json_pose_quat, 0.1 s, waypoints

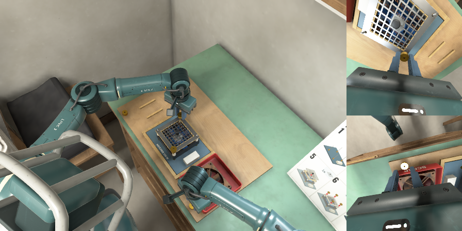R 303 -159 874, 0 0 -100, 42 91 0, 31. L 566 40 910, 1 0 -100, 9 100 0, 22. Base. Camera 39 -272 1854, 45 30 -84, 51 -86 -3
{"right": {"position": [0.303, -0.159, 0.874], "rotation": [0.001, -0.215, -0.977, 0.001], "gripper": 0.031}, "left": {"position": [0.566, 0.040, 0.910], "rotation": [0.003, 0.044, 0.999, -0.002], "gripper": 0.022}, "base": [0.000, 0.000, 0.000]}

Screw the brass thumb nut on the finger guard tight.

{"right": {"rotation": [0.001, -0.219, -0.976, 0.001]}, "left": {"position": [0.565, 0.040, 0.910], "rotation": [0.003, 0.242, 0.970, -0.003], "gripper": 0.029}}
